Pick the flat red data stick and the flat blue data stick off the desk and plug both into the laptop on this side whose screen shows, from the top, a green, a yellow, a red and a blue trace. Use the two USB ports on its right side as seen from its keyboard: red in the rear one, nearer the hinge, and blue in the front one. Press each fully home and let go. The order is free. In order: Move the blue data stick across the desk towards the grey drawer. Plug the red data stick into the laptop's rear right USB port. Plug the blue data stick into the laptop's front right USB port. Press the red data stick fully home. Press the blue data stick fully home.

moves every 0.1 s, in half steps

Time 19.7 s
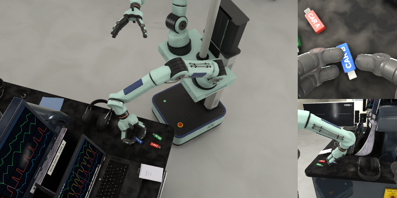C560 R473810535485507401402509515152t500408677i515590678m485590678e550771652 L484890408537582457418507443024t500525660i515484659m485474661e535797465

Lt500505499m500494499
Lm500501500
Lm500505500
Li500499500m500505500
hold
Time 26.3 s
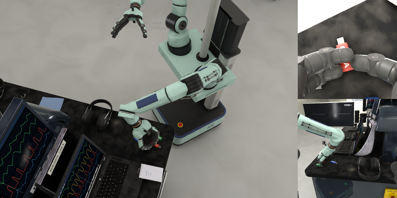C560 R473810535485507401402509515152t500408677i515590678m485590678e550771652 L506889401548582469437507423003t500516659i515499655m485481662e553799444

L496458501500506500500t500491495i500499501m500517492
L484456502500514500500t500495498i500496503m500514494
L469464502502526501500t500495497m500514493
L461478503504534501500
L459490501504538501500t500493496
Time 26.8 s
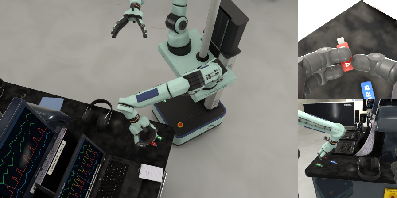C560 R473810535485507401402509515152t500408677i515590678m485590678e550771652 L501880401542583462425508435005t500517660i515496658m485483662e555795446

L459498503502538501500m500512494
L459500503502538501500t500491495i500501499m500513493e509504489
L459500503505538503500t500490494i500502499m500514493
L459500501505538503500t500489493i500503498m500515492
L461500503505538503500t500488492i500503498m500516491
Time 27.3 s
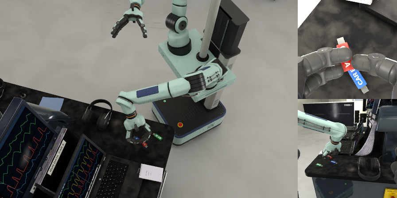C560 R473810535485507401402508515152t500408677i515590678m485590678e550771652 L489879402526585454407509465004t500517660i515498657m485483662e556796444

L459500503503538503500t500486491i500503498m500517490
L459500501503538503500i500503499m500518490
L461500501504538501500
L461502503504538501500
L461500501503538503500
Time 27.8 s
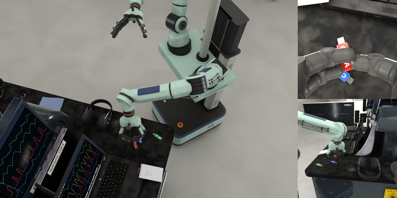C560 R473810535485507401402509515152t500408677i515590678m485590678e550771652 L478880402508587451400509499002t500516660i515501655m485482662e558798441

L459500501503538503500e515514479
L459500501505538503500
L459500501505538503500
L461500501505538503500
L461500501505538503500
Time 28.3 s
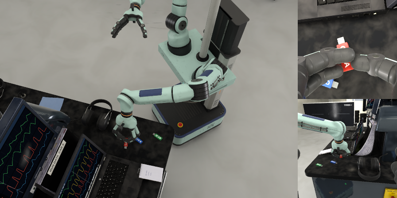C560 R473810535485507401402509515152t500408677i515590678m485590678e550771652 L467880403490589455406507534002t500516660i515501655m485482663e561802436

L460500499505538503500
L460506492503536503500
L462516484503532503500
L470526473502522501500
L480532464
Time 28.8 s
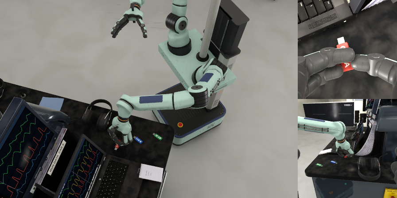C560 R473810535485507401402508515152t500408677i515590678m485590678e550771652 L456883400477590463420504560002t500516660i515501655m485482663e560809431

L489526468t500487492m500519488e493532483
L493514477t500488493i500499500m500518489
L497506488t500492495i500497501m500515491
L498502494t500494497i500495503m500514493
Lm500513492
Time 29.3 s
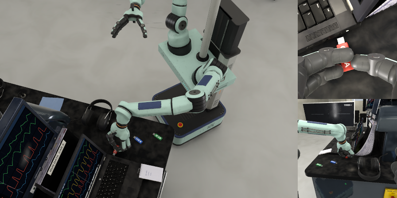C560 R473810535485507401402508515152t500408677i515590678m485590678e550770652 L454887395477590463420504560003t500517660i515499656m485483662e559814428

hold
Li500499500
hold
L498498499501500502500
L495498495501500504500
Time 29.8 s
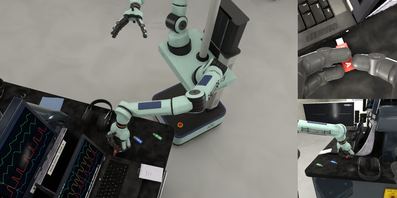C560 R473810535485507401402509515152t500408677i515590678m485590678e550771652 L454887395476590463420504560005t500518661i515496658m485484661e559814428

L494498493
Lt500492495m500511495
L499500498
L499498498
L501498498
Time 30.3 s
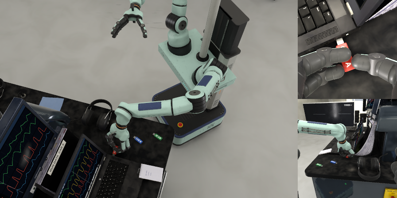C560 R473810535485507401402509515152t500408677i515590678m485590678e550771652 L453886393475590463420502560005t500518661i515496658m485484661e559815428

hold
L502496499
hold
L502496499
hold
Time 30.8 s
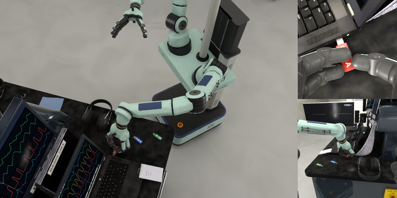C560 R473810535485507401402509515152t500408677i515590678m485590678e550771652 L454886393475590464420502560005t500518661i515496658m485484661e559815428

L501498498
L501498498
L503498497
hold
L501500498
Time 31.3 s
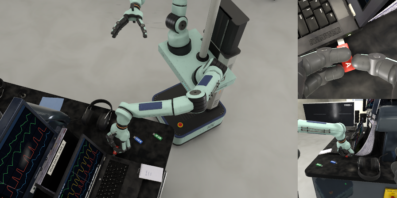C560 R473810535485507401402509515152t500408677i515590678m485590678e550770652 L454885393475590464420502560005t500518661i515496658m485484661e559814428

L497502497500498500500
L495504497496494501500
L493504498494488502500t500490493i500501499
L493506498492488502500t500489493i500502499m500512495
L493504498492490502500t500487492i500503499m500513494
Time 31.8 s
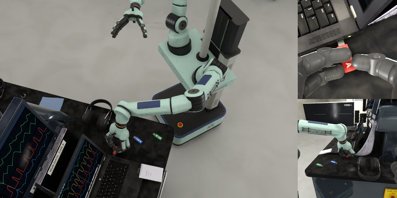C560 R473810535485507401402509515152t500408677i515590678m485590678e550770652 L453886393477588459416503555005t500518661i515497657m485484661e557814430

Lt500486490i500503498m500514493
Lt500485489i500503498m500515492
L499502498m500516492
Lt500485490
hold
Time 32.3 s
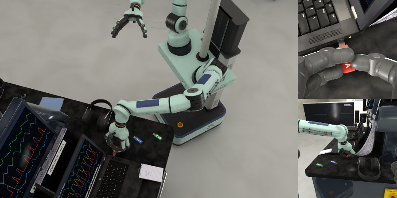C560 R473810535485507401402508515152t500408677i515590678m485590678e550770652 L453886393477587457415504553003t500517660i515501655m485483661e556813430

L500502500500502500500
L504500505502506499500
L504500507506512498500
L504498507508514498500t500490493i500498501m500515492
L504498505506510498500t500494496i500495503m500513494
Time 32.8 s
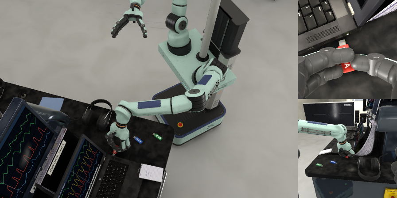C560 R473810535485507401402509515152t500408677i515590678m485590678e550771652 L453886394476589461418503557002t500516660i515501655m485482662e559814429

L504500505504504499500
L502500506
Lt500493495m500512494
hold
hold
